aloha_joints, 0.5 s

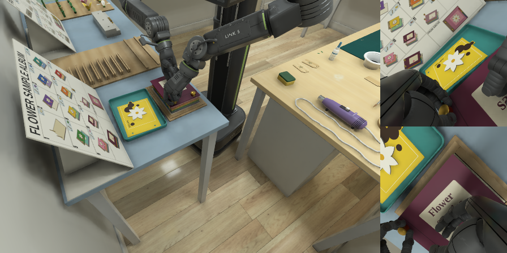R joints 61 16 -88 98 -124 48 8, 449 164 886, 23 95 -21, -4 -21 -98, 18, tips 13 24 104, 20 55 105, 5 54 105, -8 34 56, -18 33 50. L joints 95 57 -125 113 42 -39 67, 502 225 858, -3 1 -100, -96 27 3, 10, tips 14 -31 103, 19 -53 104, 4 -54 104, -8 -36 47, -18 -35 43. Torso joints 726. Base. Camera 845 656 1368, -45 -46 -77, -72 69 1
[1.651, 1.002, -2.174, 1.965, 0.739, -0.685, 1.161, 0.12, 0.014, -0.031, 0.103, 0.019, -0.053, 0.104, 0.004, -0.054, 0.104, -0.008, -0.036, 0.047, -0.018, -0.035, 0.043, 1.069, 0.273, -1.531, 1.714, -2.160, 0.838, 0.142, 0.22, 0.013, 0.024, 0.104, 0.020, 0.055, 0.105, 0.005, 0.054, 0.105, -0.008, 0.034, 0.056, -0.018, 0.033, 0.050, 0.726, 0.000, 0.000, 0.000]

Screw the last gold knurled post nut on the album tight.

[1.593, 1.009, -2.103, 1.697, 1.957, -0.485, -0.674, 0.00, 0.012, -0.040, 0.100, 0.019, -0.051, 0.104, 0.005, -0.050, 0.103, -0.008, -0.036, 0.046, -0.018, -0.034, 0.043, 1.052, 0.273, -1.536, 1.698, -2.170, 0.816, 0.132, 0.28, 0.013, 0.025, 0.104, 0.020, 0.055, 0.105, 0.005, 0.064, 0.106, -0.008, 0.034, 0.056, -0.018, 0.033, 0.050, 0.729, 0.000, 0.000, 0.000]
